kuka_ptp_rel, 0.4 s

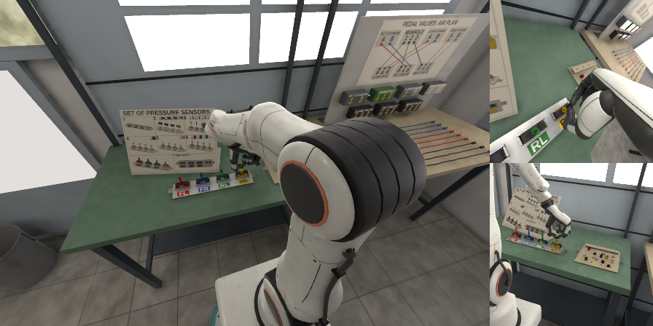R joints -8 0 118 -53 66 72, 545 -21 932, -5 10 -99, 45 -89 -11, 0, tips 25 51 154, 26 81 156, 9 63 96, -14 58 85, -31 57 77. Torso joints 422. Base. Camera 19 132 1492, 68 -21 -70, -30 -95 0

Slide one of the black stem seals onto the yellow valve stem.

PTP_REL {A1 0.13, A2 1.92, A3 1.86, A4 -0.41, A5 -3.76, A6 3.84}
SET_thumb({thumb_x 0.3, thumb_y -1.4, thumb_z 0.5})
SET_index({index_x -0.2, index_y 1.1, index_z 0.9})
